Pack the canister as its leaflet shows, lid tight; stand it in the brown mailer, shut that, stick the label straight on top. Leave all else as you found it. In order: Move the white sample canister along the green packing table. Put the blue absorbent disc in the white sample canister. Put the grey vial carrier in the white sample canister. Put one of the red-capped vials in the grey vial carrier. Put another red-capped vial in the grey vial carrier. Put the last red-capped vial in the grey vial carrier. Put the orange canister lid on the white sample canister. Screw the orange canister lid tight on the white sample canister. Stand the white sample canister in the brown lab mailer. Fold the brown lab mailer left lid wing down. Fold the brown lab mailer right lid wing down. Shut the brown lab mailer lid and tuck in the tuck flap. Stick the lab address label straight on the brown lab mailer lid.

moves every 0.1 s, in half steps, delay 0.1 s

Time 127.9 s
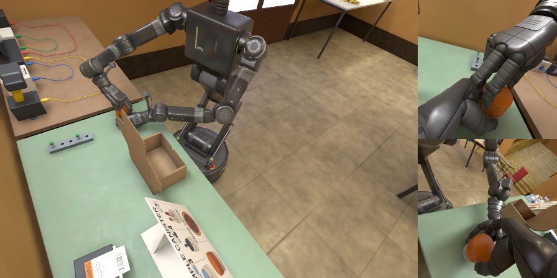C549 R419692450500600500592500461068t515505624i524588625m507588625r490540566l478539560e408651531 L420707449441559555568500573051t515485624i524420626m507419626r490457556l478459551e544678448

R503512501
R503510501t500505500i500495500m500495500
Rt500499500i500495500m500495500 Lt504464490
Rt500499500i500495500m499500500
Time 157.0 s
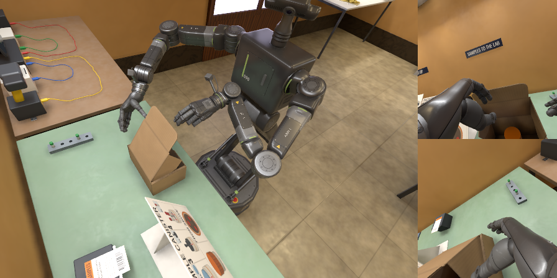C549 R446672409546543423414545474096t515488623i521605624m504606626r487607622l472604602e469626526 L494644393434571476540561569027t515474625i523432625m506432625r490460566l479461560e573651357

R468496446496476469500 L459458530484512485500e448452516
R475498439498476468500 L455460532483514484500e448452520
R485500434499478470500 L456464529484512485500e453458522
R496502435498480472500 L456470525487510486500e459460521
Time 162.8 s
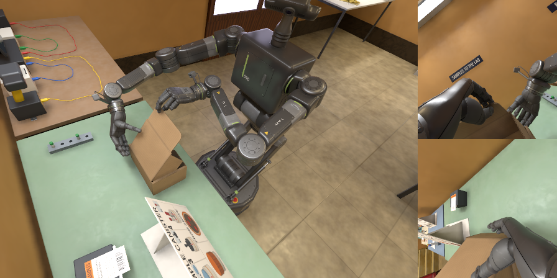C549 R448674385581514443453573451096t515488623i521605624m504606626r487607622l472605602e472638485 L475643404436567463554574540000t515460624i524447626m506447625r490460559l479460554e559642364

L515536508487500519500
L514540507486500518500
Rl499499501 L511540504484500518500r499499499l500499499
R504498498501500497500 L505542502484498518500
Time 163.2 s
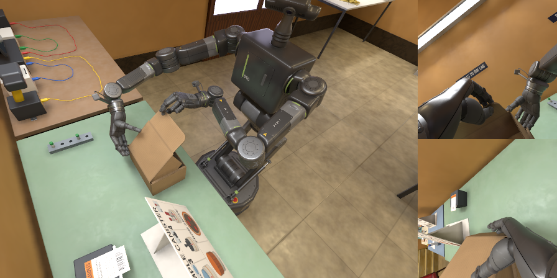C549 R448674386581514443453573451096t515488623i521605624m504606626r487607622l473606601e472638484 L478648407427554457543584533000t515460624i524447625m506447625r491459557l479460552e561646365

L502544499486498518500e519540511
Rl497496503 L498548496486498518500r500499499l500499499e522546514
L495550494486500518500e524544513
Rl495493505 L491548491484500518500e522542514
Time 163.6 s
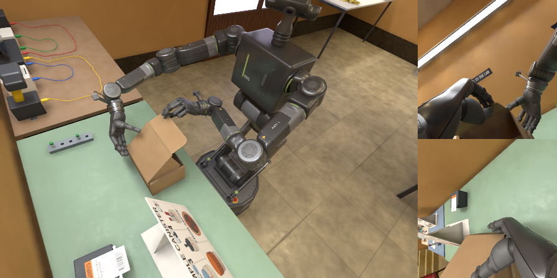C549 R447674385581514443453573450096t515488623i521605624m504606626r488607622l475609599e473637483 L480655408421539452531592524000t515460624i524447625m506447625r490458556l478459551e563653367

Rl495493505 L490544489484500518500e520538515
Rl495493504 L490542489486500518500e511528515
L488540488486500518500t503485494i499504498m500507497r500499500
L484540485488500517500
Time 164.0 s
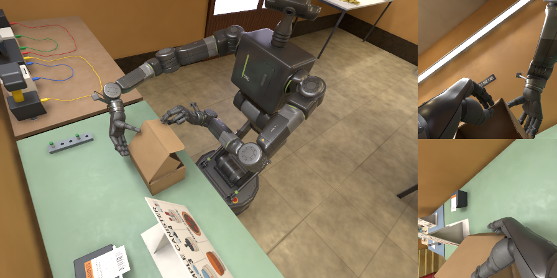C549 R448674385581514443453573451096t515488623i521605624m504606626r488607622l472605602e472637484 L478662406417522449518597514003t514465625i523448625m506446625r490457556l478458551e567660370

Rl496495503 L482538484489500514500
Rl495496502 L479534483492500511500
L482526486496500506500
Rl496495503 Lt502480494i499505499
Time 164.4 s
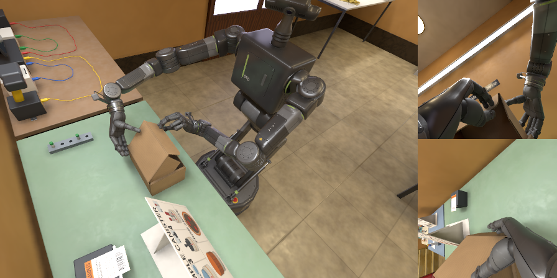C549 R447674385581514443453573451096t515488623i521605624m504606626r488607622l472604602e472638484 L475667404416508447506600505007t515468626i524448624m506444624r490457556l478458551e566663373

Rl496497502 L494510496
Lt501486496i499503499m500507499r500501501l500500501
Rl497494503 Li499502499r500501502l501501502
hold
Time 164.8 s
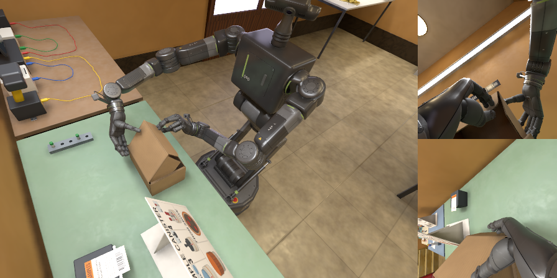C549 R448674385581514443453573451096t515488623i521605624m504606626r488607622l471605602e472637484 L474668403416507447505600504009t515469626i524448625m507443625r490457556l478458551e566663374

L496502497r500501503l501501503
hold
Rl497496502
hold
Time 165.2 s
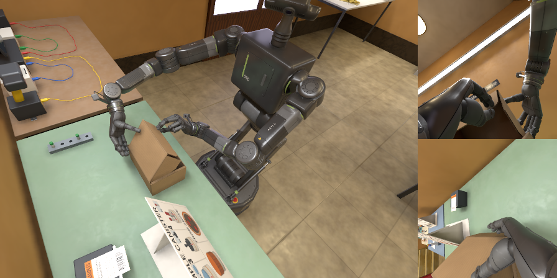C549 R447674385581514443453573451096t516488623i521605624m504606626r488607622l470602603e472638484 L474669403416508447506600505002t515464624i523449624m507444626r490458560l479460554e566663374

Rt498500500l498496502 Lt501493498
Rl498495502 L500498496500500500500
Rl498494502
Rt497500500
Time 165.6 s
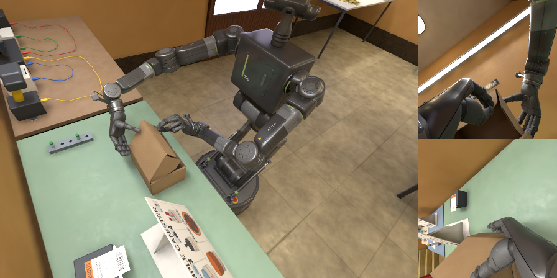C549 R447674385581513443453574451096t516488623i521605624m504606626r488607622l469600604e472638484 L474669403415508447507600505000t515460623i523449624m507448625r490458560l479460554e566663374

L501496497
Rl500496502
Rl503495502
Rl501494502 L501498497t501497499i500499500m499500499r500500501l500500501
R504496498502500499500l501493503 L504498500501500497500t500504500i501493501m500494500r500500502l500500502
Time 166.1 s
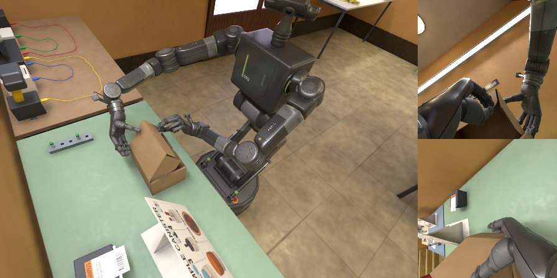C549 R448674385581513443453574451096t516487623i521605624m504606626r488607622l469598605e472638484 L474669403415508447507600505000t515460623i523449624m507448625r490458560l479460554e566663374

Rl501494502 L505500502505500496500t500511501i502486502m500487501l500501504
R506496499500500500500 L504502500506500493500t500514501i501485501m500486501r500500502l500501504
R508498503497500504500t501500500 L505508502507500492500t500511501i500490500m500487501r500500502
R509500505494500507500l501498501 L507512501508500489500m500491500
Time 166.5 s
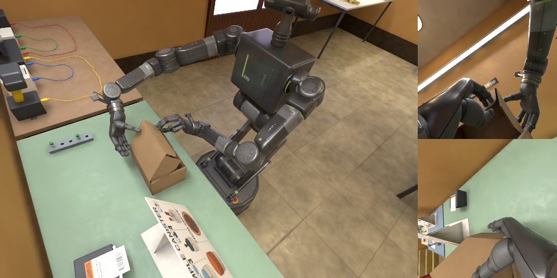C549 R448674385581513443454574451096t514488623i521605624m504606626r488607622l472593607e472637484 L474670404416512448510599507016t515468624i525437626m507438625r490459562l478461558e567664374

R509500505494500510500l501498501 L508516503509500487500m500494501r500500502
R511500506494500510500l502498501 L508516503512500483500e505500496
R511500504492502511500t498500500l502498500 L508516503517500479500
R511500504492502511500t497500500l502499500 L506514504519500475500m499500501r500501501
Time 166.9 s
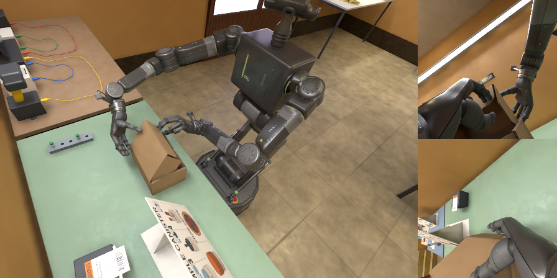C549 R449674386580515442450569449096t517488623i521605624m504606626r488607622l473592607e472639488 L476673405417523449518597514028t515474624i524433626m506429625r490459564l478461559e568664373

R511502504492500511500 L506512504520500473500m499502500
R510502506494500510500l501501499 L508506503523500469500m500503500
R509502505494500510500t497501500 L507504501523500469500m500504500r500500501e504494489
R509500505492500511500l500501499 L505504502523500469500m500504500
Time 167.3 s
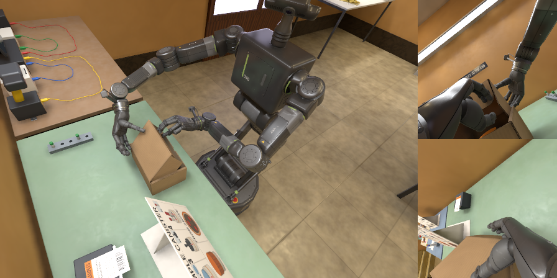C549 R450675387579518441445563445096t516488623i521605624m504606626r488607622l476592607e472641493 L477677406424545453536589527028t515474624i524433625m506429626r490459565l478461559e570665372

R509502505492500511500l499501500 L505506502520500473500m500503500
R507502506491500513500 L505508502518500476500
R509502505489500514500t498500500l498503500 L506512504514500482500
R510504506489500514500l497508497 L506516504509500487500
